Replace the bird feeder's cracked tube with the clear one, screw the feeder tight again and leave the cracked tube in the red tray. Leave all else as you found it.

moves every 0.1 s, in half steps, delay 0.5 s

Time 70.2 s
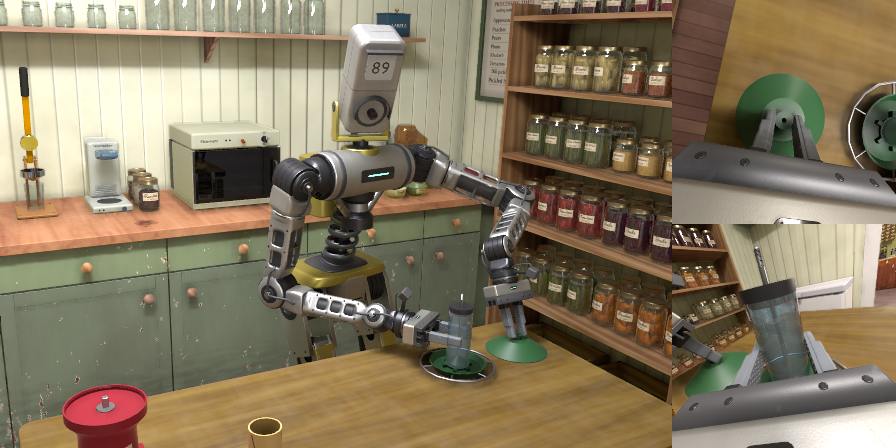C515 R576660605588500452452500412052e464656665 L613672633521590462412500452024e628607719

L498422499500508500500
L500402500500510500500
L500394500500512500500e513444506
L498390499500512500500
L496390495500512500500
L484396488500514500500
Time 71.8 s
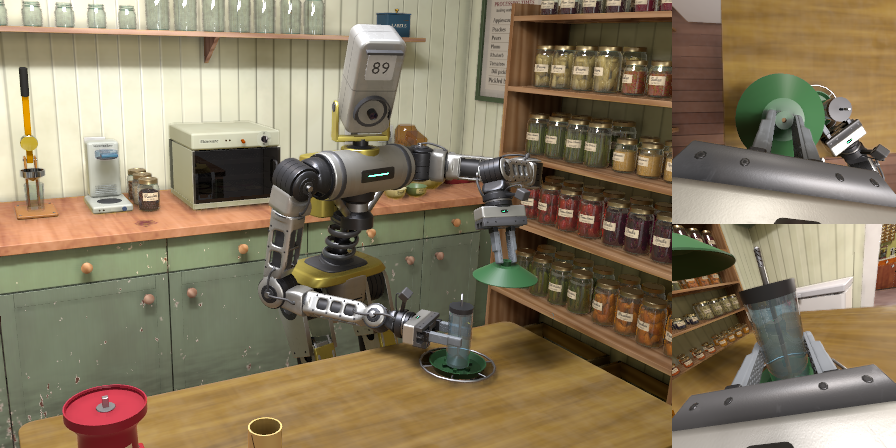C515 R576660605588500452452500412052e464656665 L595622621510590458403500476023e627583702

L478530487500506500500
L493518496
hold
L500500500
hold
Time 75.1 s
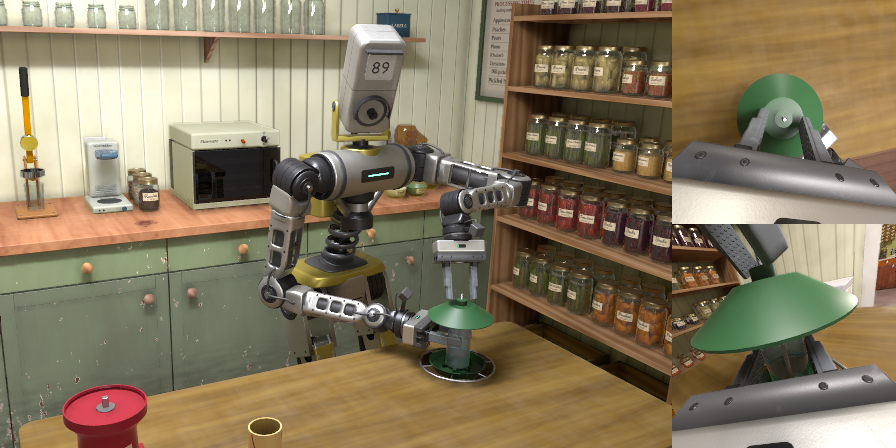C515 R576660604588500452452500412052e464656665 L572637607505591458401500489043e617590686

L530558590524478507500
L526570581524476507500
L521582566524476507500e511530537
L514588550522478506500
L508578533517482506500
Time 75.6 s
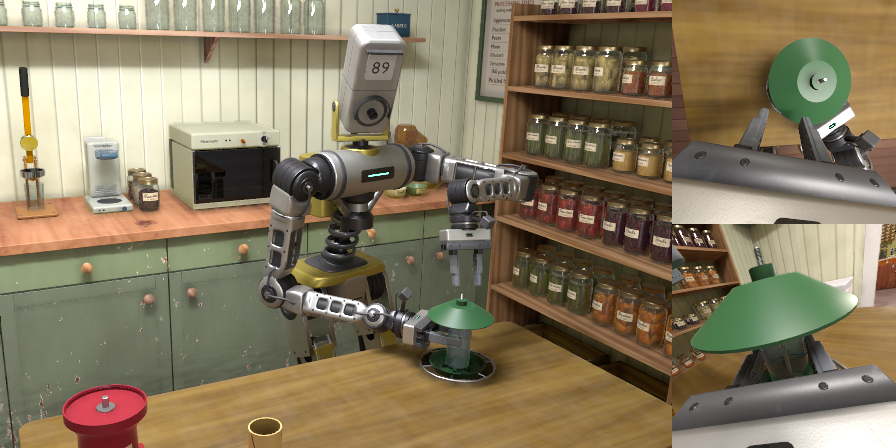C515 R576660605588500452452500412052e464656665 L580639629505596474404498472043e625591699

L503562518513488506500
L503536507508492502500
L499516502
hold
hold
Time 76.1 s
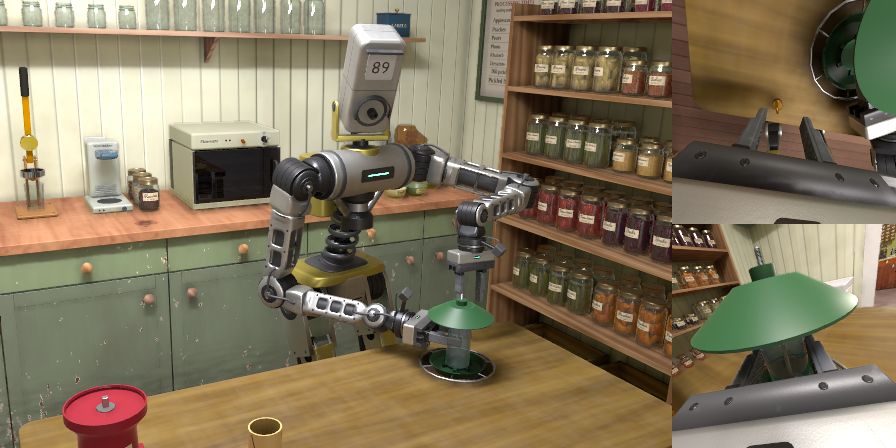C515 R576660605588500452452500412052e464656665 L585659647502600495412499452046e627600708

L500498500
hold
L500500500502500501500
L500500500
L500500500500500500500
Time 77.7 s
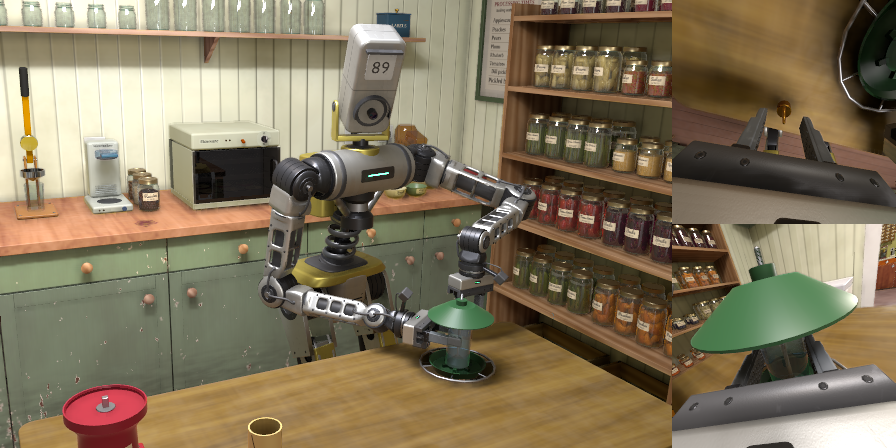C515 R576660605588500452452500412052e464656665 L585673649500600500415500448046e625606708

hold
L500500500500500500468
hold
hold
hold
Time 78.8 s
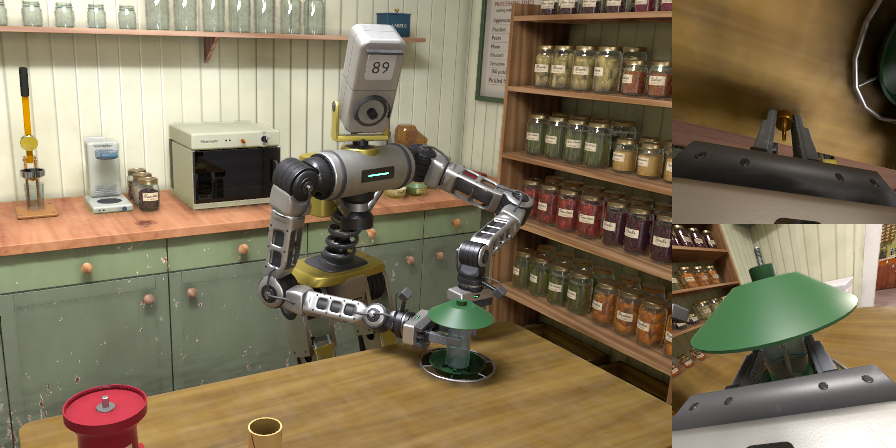C515 R576660605588500452452500412052e464656665 L586679649500600500415500448022e624609708

L498398492500464500500e509454489
L497394486500462500500e506452483
L494394480502462501500e501450475
L490398470502462501500e492452463
L487404459500462500500
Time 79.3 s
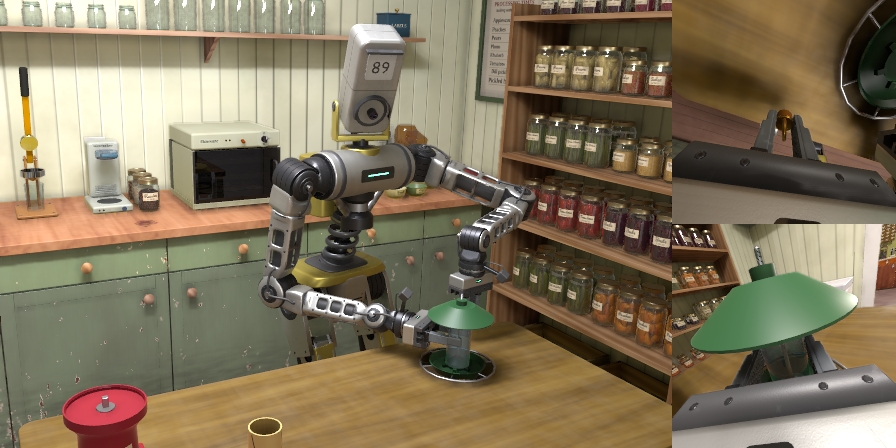C515 R576660605588500452452500412052e464656665 L585664648500600500423500436021e626603708

L482416445500462500500
L479432431500462500500
L475456415500462500500
L471478405500462500500
L470498402498462499500
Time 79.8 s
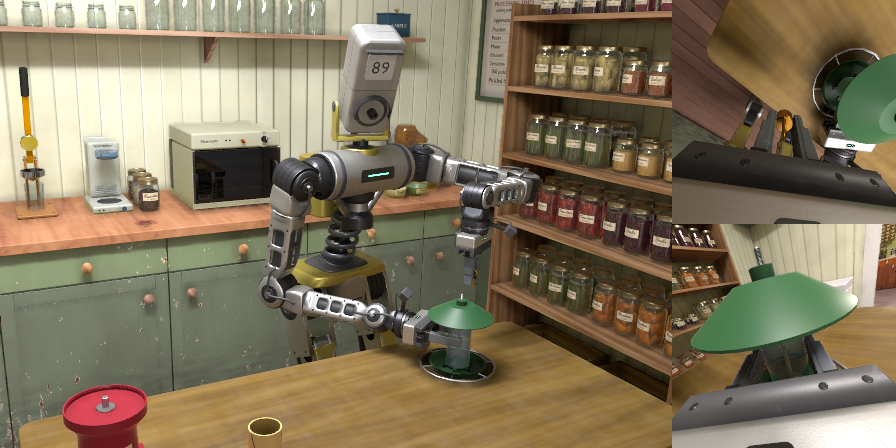C515 R576660605588500452452500412052e464656665 L583637642500600500451500413021e625590700

L472512404498464499500
L478520421498470499500
L483524443498478499500
L493518470498488499500
L498510487498494499500
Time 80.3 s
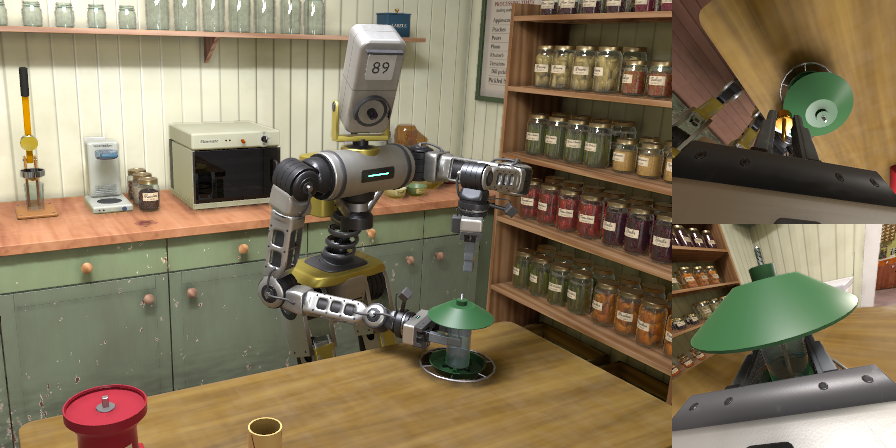C515 R576660605588500452452500412052e464656665 L576626619500600501484501401021e612583680

hold
hold
hold
hold
hold
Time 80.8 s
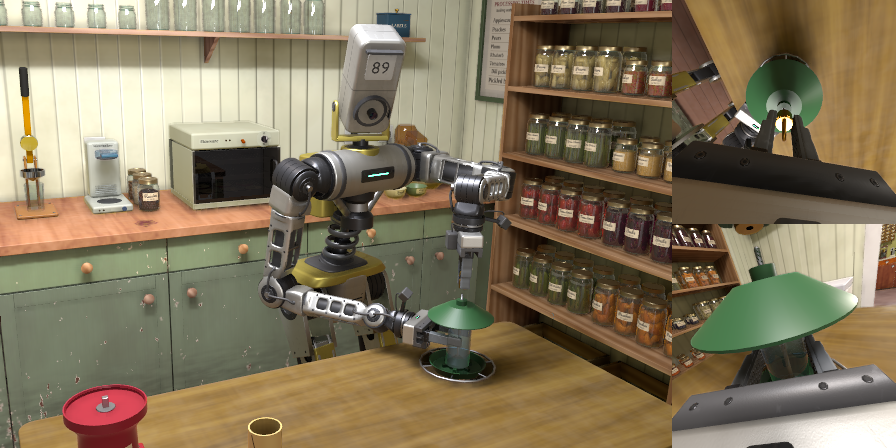C515 R576660605588500452452500412052e464656665 L573630606500600500502500400021e601584672

L499502502
L499506502
L499510502
L499514502
L499516502
L500518500
L500518500
L500524500
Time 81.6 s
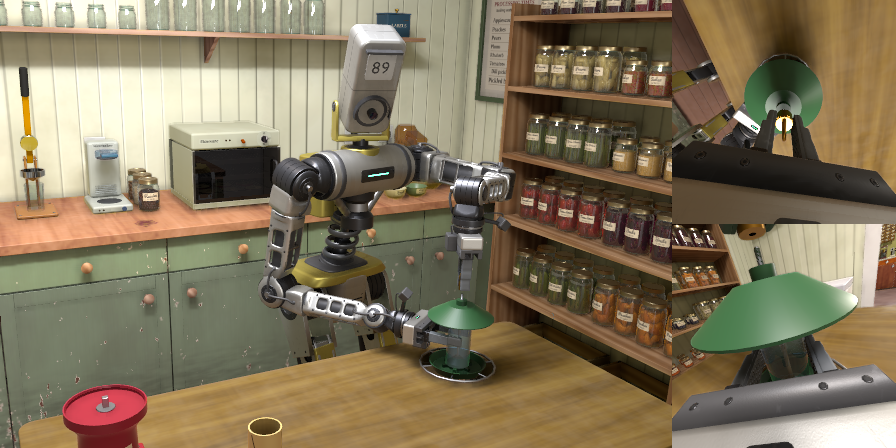C515 R576660604588500452452500412052e464656665 L572632606500600500502500400021e602585672

L500528500
R501500498 L500530500502504501500
R501508498 L500530500502520501500
R501516498 L500530500503542499500
L503518499503570499500
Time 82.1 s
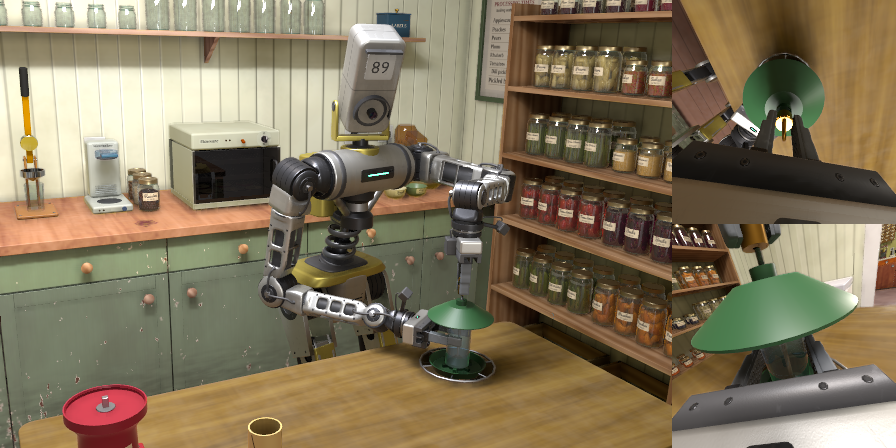C515 R576660605588500452452500412052e464656665 L572634607500600499502499400021e602586672

L502508501500592500500
L503508499500586500500
L503508499500564500500
L501508498500536500500
hold
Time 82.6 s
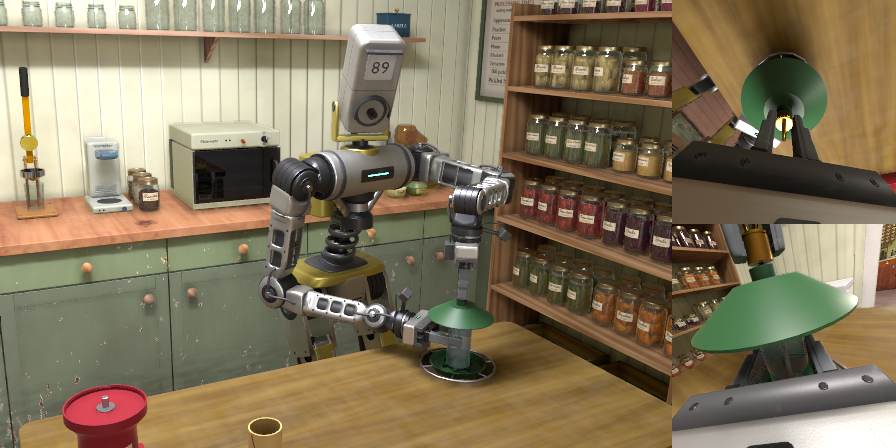C515 R576660605588499452452500412052e465656665 L572636607500600500473500404021e602587672

R498518499
hold
hold
L501502498
hold
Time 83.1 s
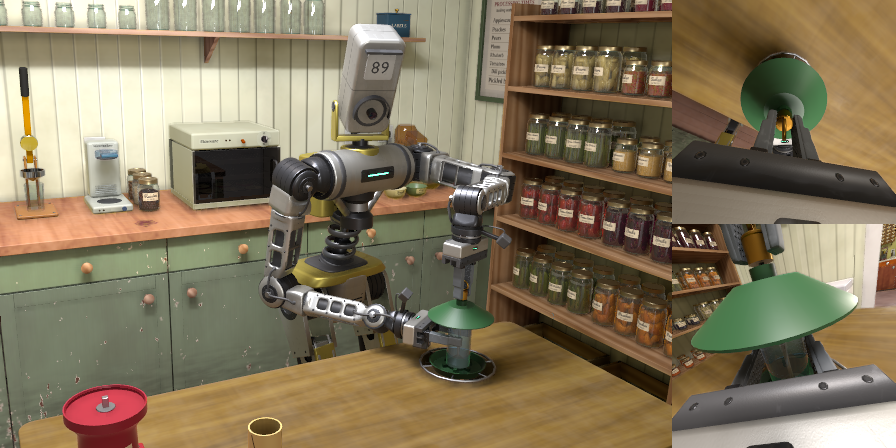C515 R576660605588499452452500412052e465656665 L572636607500600500431500427021e602586672

hold
hold
L501500498
hold
hold
hold
L501502498500500500513
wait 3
L500496500
L500480500
L502468501
L503472499
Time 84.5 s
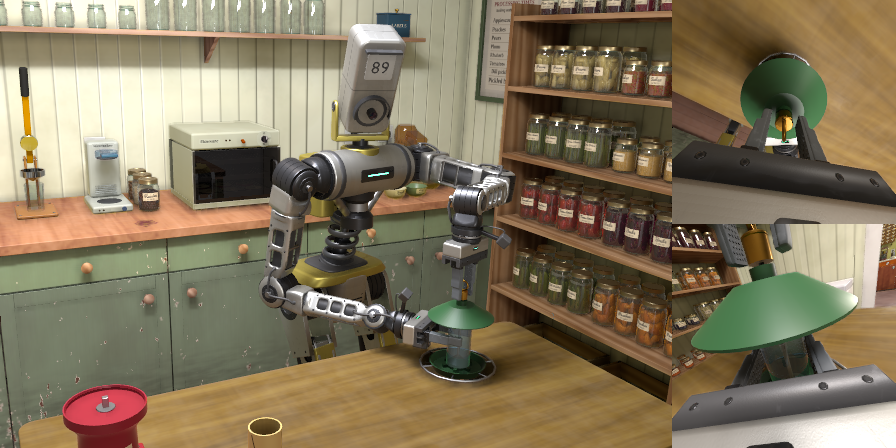C515 R576660605588499452452500412052e465656665 L572637607500600500431500427034e602586672

L501486505500502500500
L497496524500510500500
L501500540500516500500
L515502537502518501500
L529502522502518501500
L538502499502518501500
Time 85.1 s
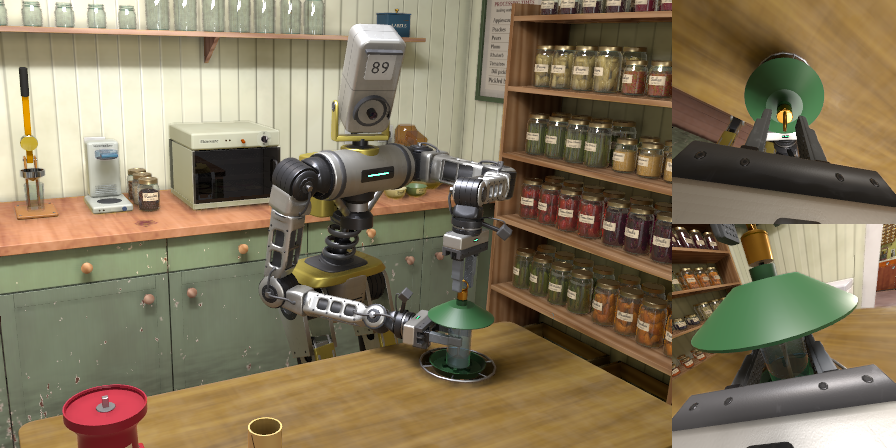C515 R576660605588499452452500412052e465656665 L572631607500600500431500428034e603583672

L540502480500518500500
L530502462501518498500
L515502453501518498500
L490502459500520500500
L473502475498520499500
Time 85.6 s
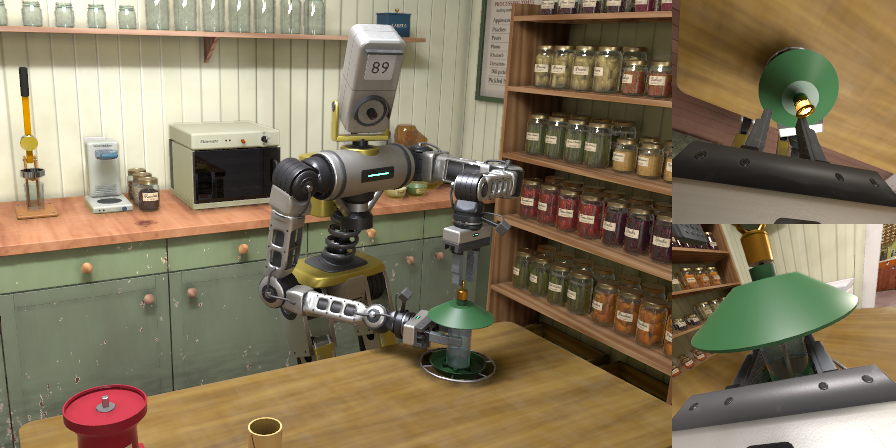C515 R576660605588499452452500412052e465656665 L576631614500600500421500439035e609584678

L466500498498518499500
L469500521500518500500
L483502536501518503500
L500502539499518502500
L521502527500518500500
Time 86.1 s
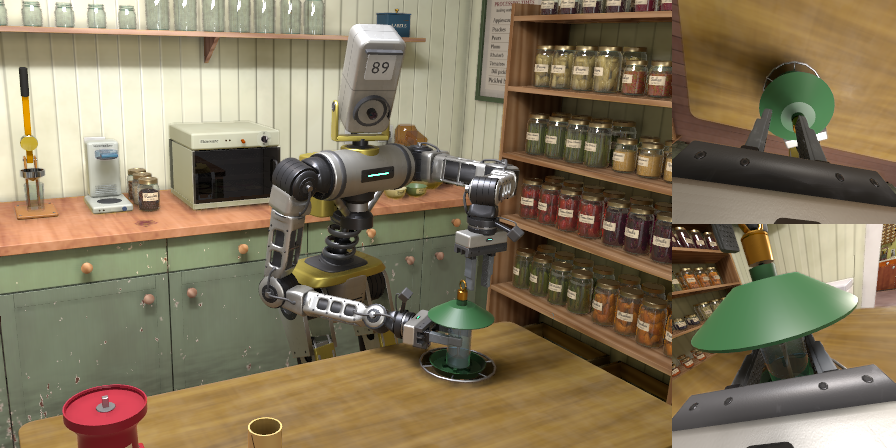C515 R576660605588499452452500412052e465656665 L579631606500600501412500453034e603583672

L534502509502518501500
L537502485502518501500
L531502465500518500500
L510502452501520498500
L493500454500520500500
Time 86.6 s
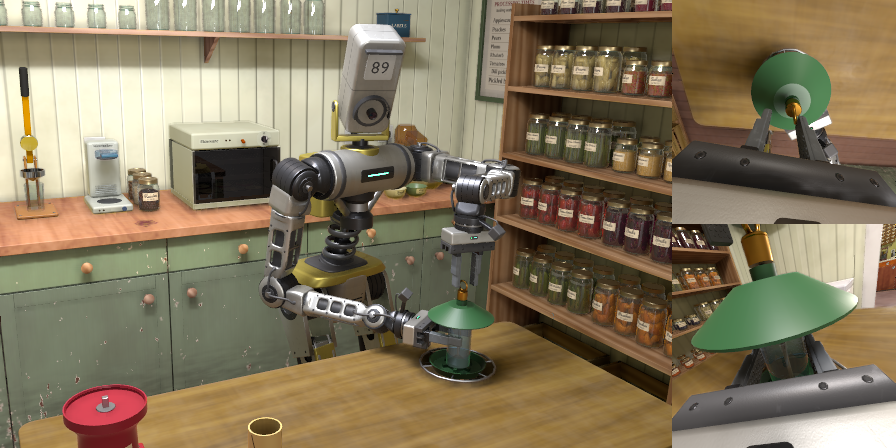C515 R576660605588499452452500412052e465656665 L575631612500600499405500469035e608584677

L476500467500518500500
L468500488498518499500
L468502511498518499500
L479502531500518500500
L500502539502518501500
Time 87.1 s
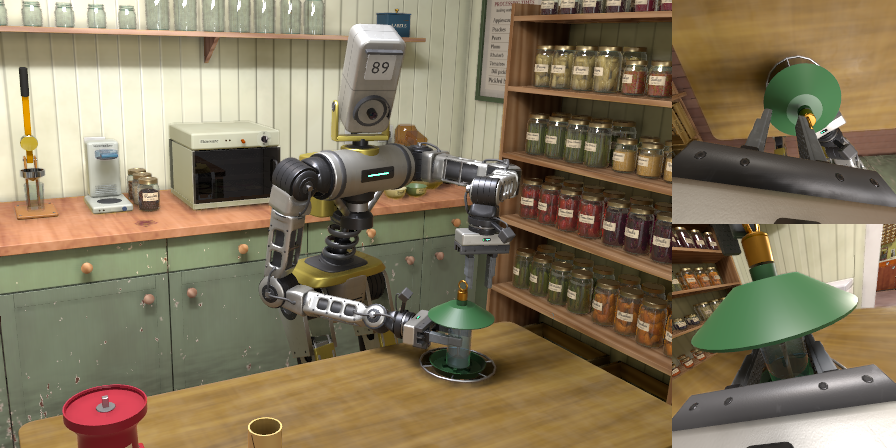C515 R576660605588499452452500412052e465656665 L581631606500600501401500486034e603583672

L518502536500518500500
L532502517500518500500
L535502496502520501500
L527502472502518501500
L512502456500518500500
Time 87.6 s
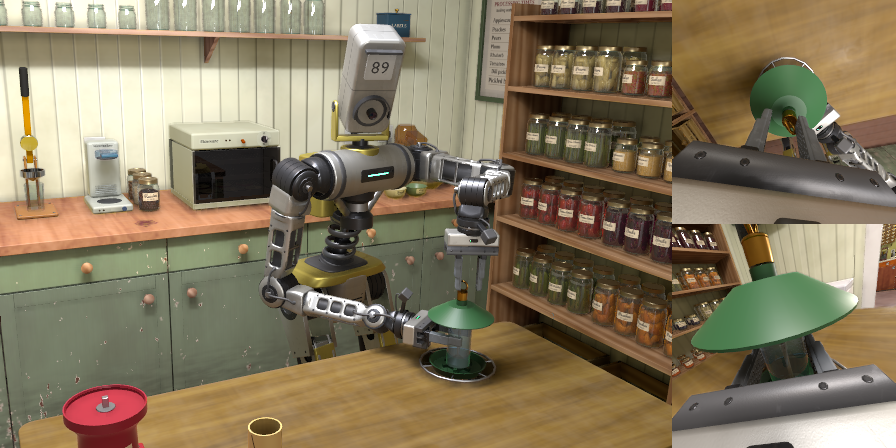C515 R576660605588499452452500412052e465656666 L574631607500600500400500503034e604583673

L491502453500518500500
L475502459500518500500
L466500479498520499500
L467500501498520499500
L477502523500518500500
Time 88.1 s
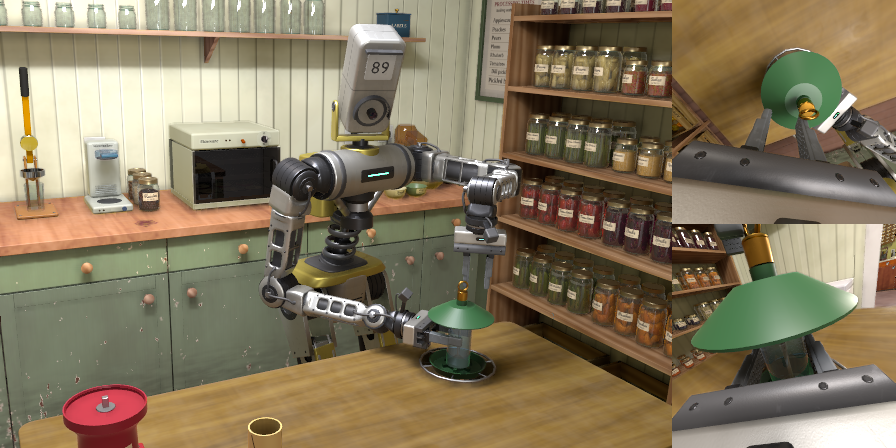C515 R576660605588499452452500412052e465656665 L581632607500600500402500521035e604583674

L490502536500516500500
L492502528
L490502513
L492502502502500501500
hold
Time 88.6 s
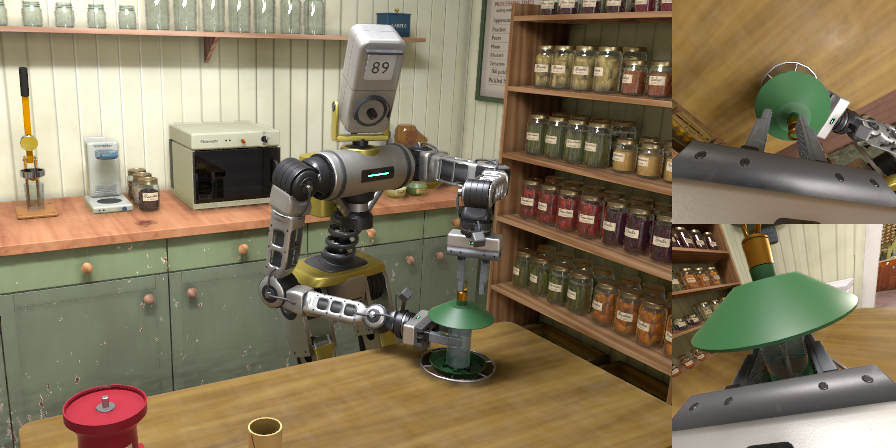C515 R576660605588498452452500412052e465656666 L574631602500600500408500538034e599582670

hold
hold
hold
hold
hold
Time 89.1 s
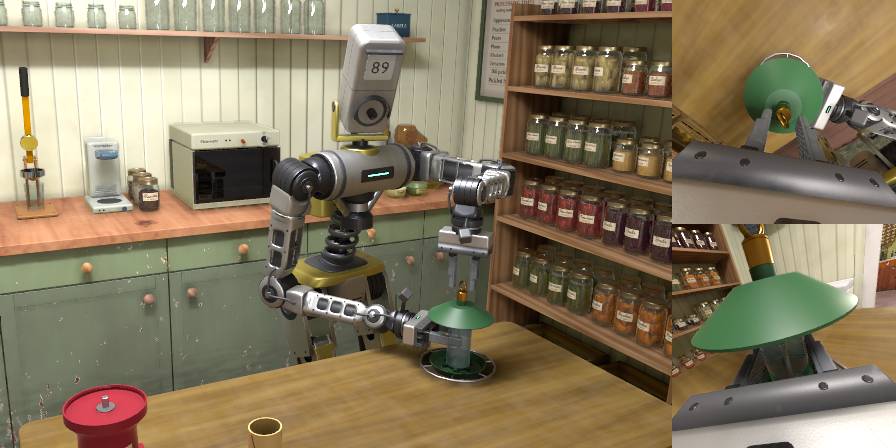C515 R576660605588499452452500412052e465656666 L572632607500600500410500543034e602583672

hold
L504502498
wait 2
L501502498500498500500
L501508498500486500500
L504516498500470500500
L504524498500464500500
L504526498500458500500
L501518498500432500500
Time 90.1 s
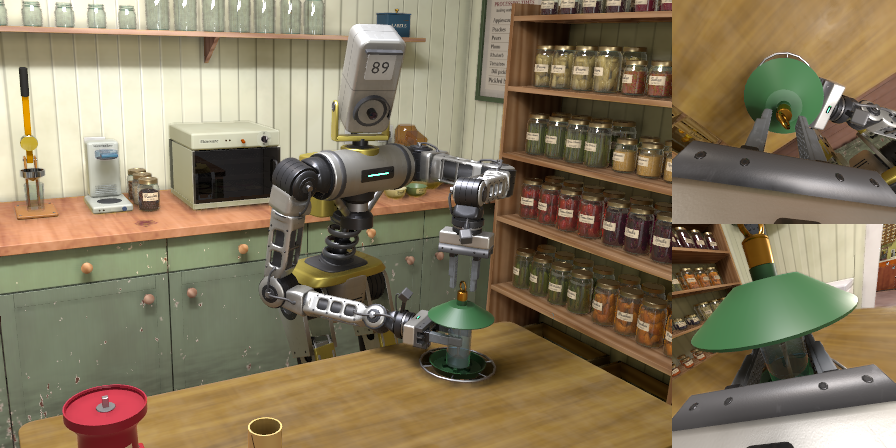C515 R576660605588499452452500412052e465656666 L572632607500600500410500543034e602583672

L500506500500406500500
L498500499500394500500
L501500498500390500500
L501502498500388500500
L501502498500396500478
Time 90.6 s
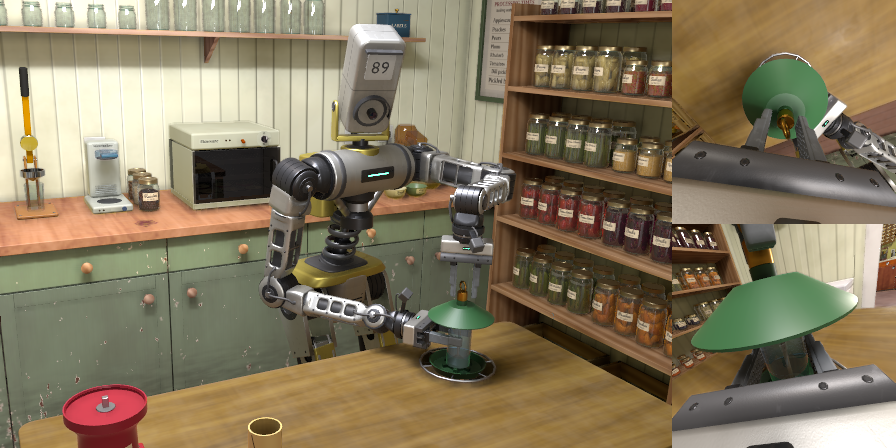C515 R576660605588499452452500412052e465656666 L573637606500600500400500504034e602585672

L500502500500436500500
L500502500500476500500
hold
hold
hold
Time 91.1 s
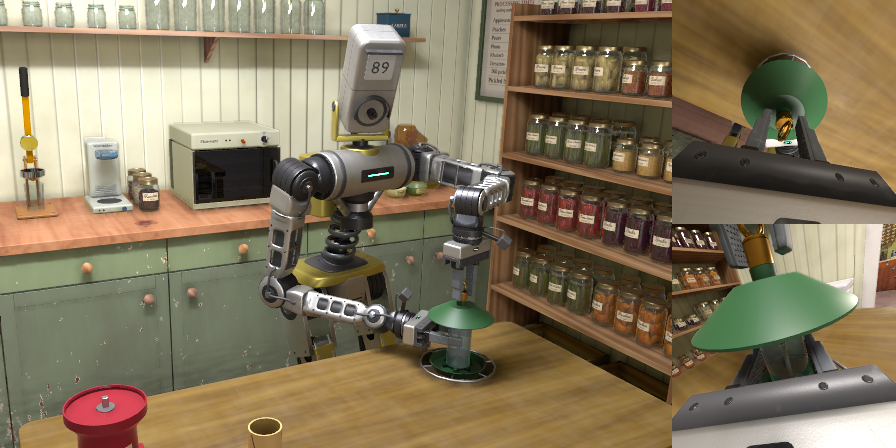C515 R576660605588499452452500412052e465656666 L573637606500600500442500419032e602586672

hold
L500502500500546500500
L500502500500590500500
L500504500500608500500
L502504501500610500500
L502504501500612500500
L503504499502612501500
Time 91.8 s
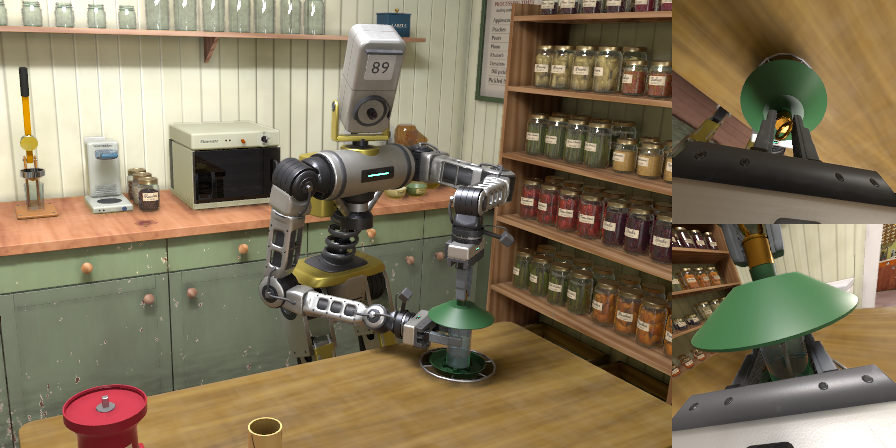C515 R576660605588499452452500412052e465656666 L573637606500600500448500415022e602586672

L503504499502612501500
L503504502500612500500
L503504502500610500500
L504504500500610500500
L504504500500610500500
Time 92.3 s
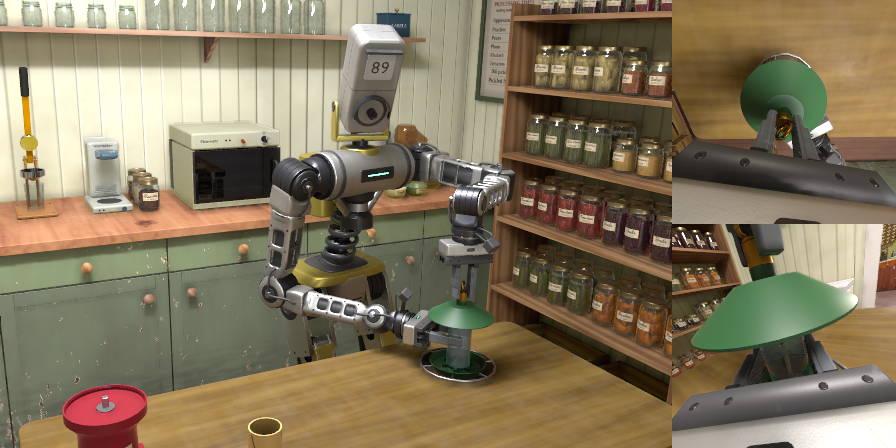C515 R576660605588498452452500412052e465656666 L572637606500600500400500496022e602585672

L507504500500612500500
L507504500500612500500
L507504500500610500500
L505504499500610500500
L507504497500610500500
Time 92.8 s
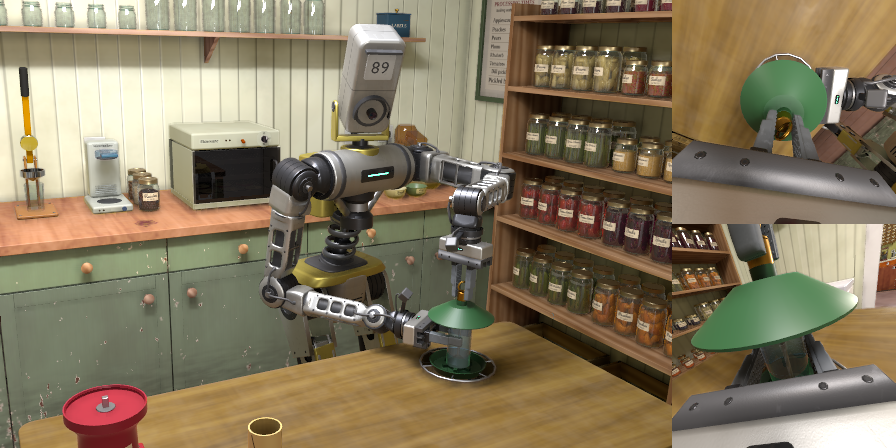C515 R576660605588498452452500412052e465656666 L572637606500600500444500583022e602584672

L507504497500610500500
L507504497500610500500
L507504497500612500500
L505504496500608500500
L505504496500594500500
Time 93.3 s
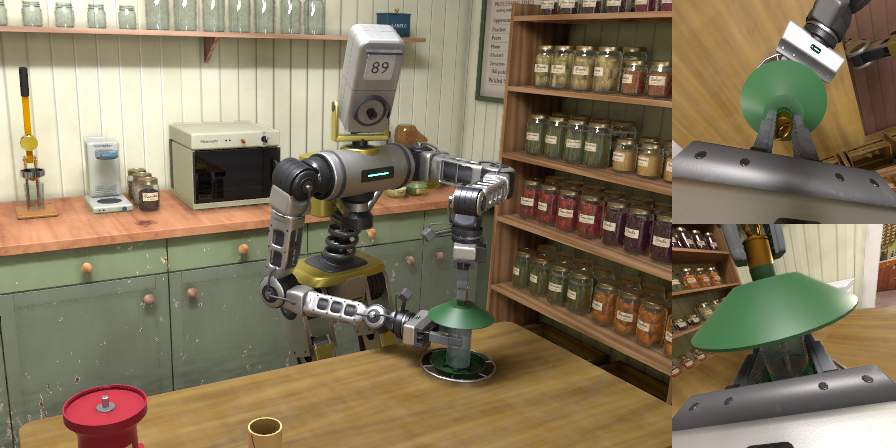C515 R576660605588498452452500412052e465656665 L572637607500600500540500592022e602584672

L503504495500580500500
L503504495500562500500
L503504495500544500500
L503504495500524500500
hold
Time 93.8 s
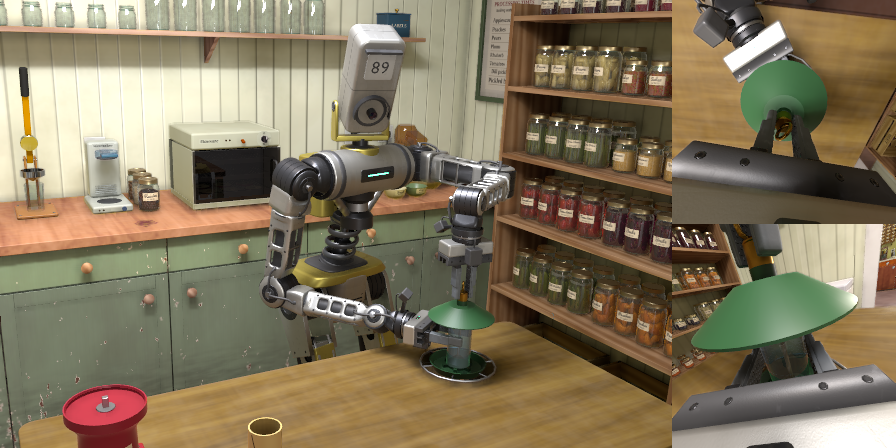C515 R576660605588499452452500412052e465656665 L572637607500600500599500517022e602584672

hold
L501502494500500500512
L501502494500494500500
L499500497500456500500
L500500500500414500500
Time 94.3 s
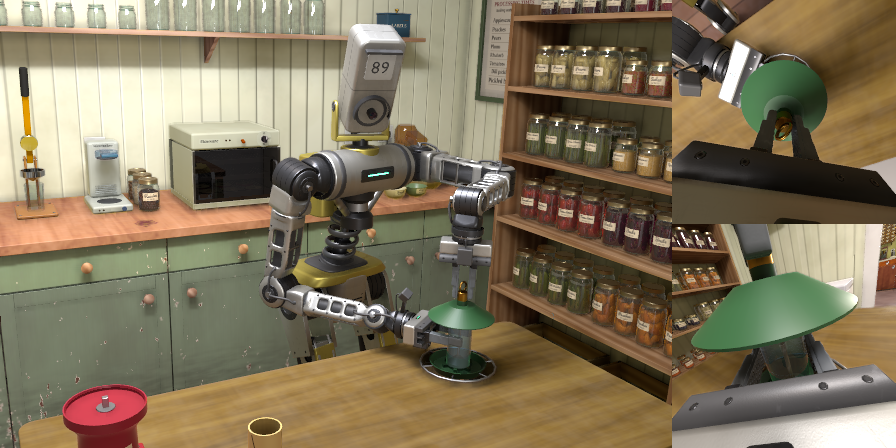C515 R576660605588499452452500412052e465656665 L573637607500600500597500476022e602583672

L501500498500394500500e498510499
L501500498500390500500
L500502500500390500500
L501502498500390500500
L501502498500390500500
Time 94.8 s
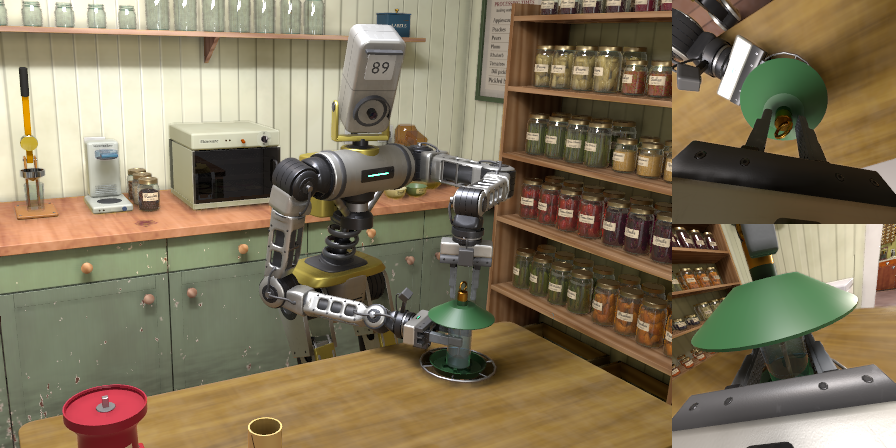C515 R576660605588499452452500412052e465656666 L572637607500600500600500498034e602583672

L501500498500390500500
L500500500500390500500
L500502500500396500479
L501502498500434500500
L501502498
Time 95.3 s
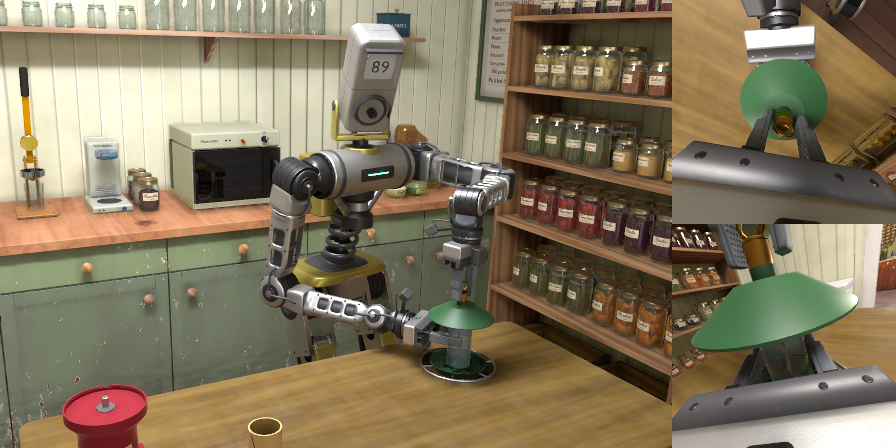C515 R576660605588499452452500412052e465656666 L573637606500600500555500583034e602585672

hold
hold
L501504498500544500500
L501504498500590500500
L501504498500610500500
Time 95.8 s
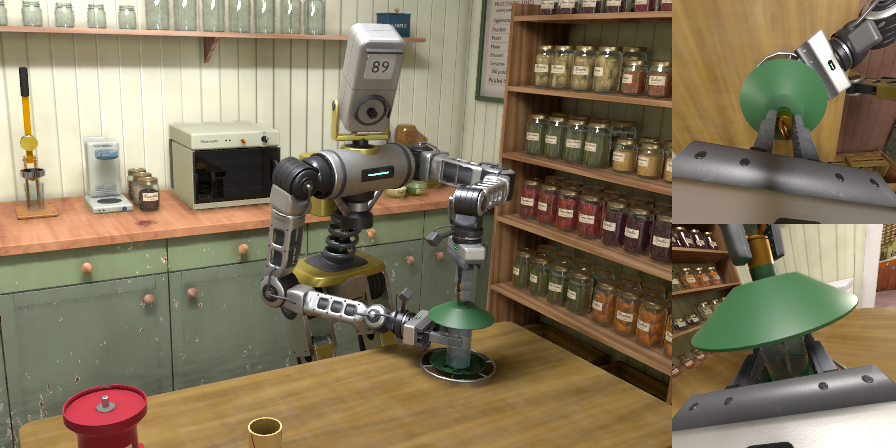C515 R576660605588499452452500412052e465656666 L572637607500600500479500598022e602585672

L501504498500612500500
L501504498500612500500
L501504498500614500500
L501504498500614500500
L501504498500610500500
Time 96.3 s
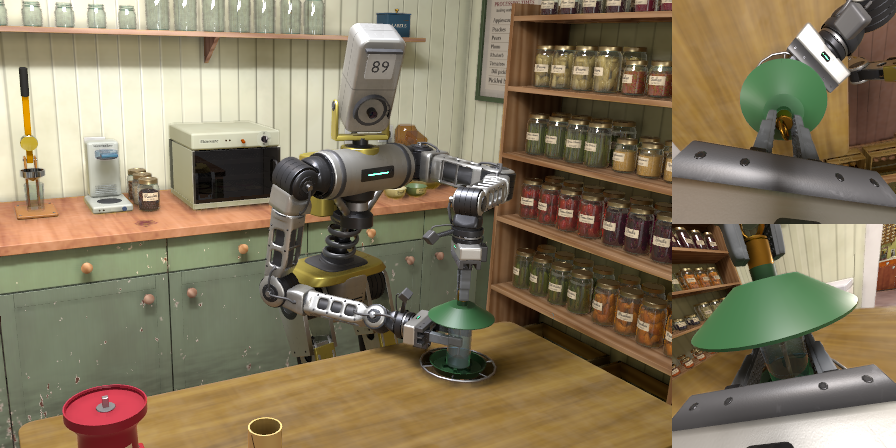C515 R576660605588499452452500412052e465656666 L572637607500600500520500598022e602585672

L501504498502598501500
L501504498502582501500
L501504498500562500500
L501504498500546500500
L501504498500528500500
